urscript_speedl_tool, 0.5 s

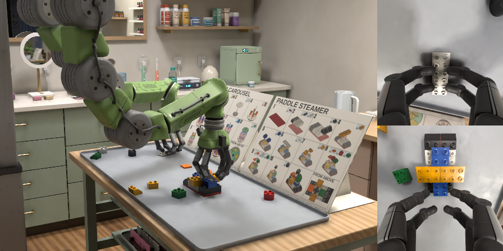R 77 461 1387, 0 100 0, 85 0 52, 39, tips 18 -27 146, 18 28 146, -18 14 143, -18 -14 143. L -75 518 1852, 0 100 0, -72 0 70, 18, tips 19 18 131, 18 -16 131, -18 -17 131, -18 18 132. Base. Camera 1348, 0 21 98, 100 0 0

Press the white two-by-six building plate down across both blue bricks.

speedl(in_tool([-0.142, -0.062, -0.040, 0.00, 0.00, -0.46]), a=5) # right
rq_move(169) # right
set_thumb([0.000, 0.004, 0.000]) # right
set_index([0.000, -0.005, 0.000]) # right
set_middle([0.000, 0.009, 0.003]) # right
set_ring([0.000, -0.009, 0.004]) # right
speedl(in_tool([0.000, 0.000, 0.001, 0.00, 0.00, 0.00]), a=5) # left
rq_move(250) # left
set_thumb([0.000, -0.003, -0.005]) # left
set_index([0.000, 0.023, -0.008]) # left
set_middle([0.000, 0.023, -0.010]) # left
set_ring([0.000, -0.022, -0.009]) # left
set_base([0.000, 0.000, 0.000])
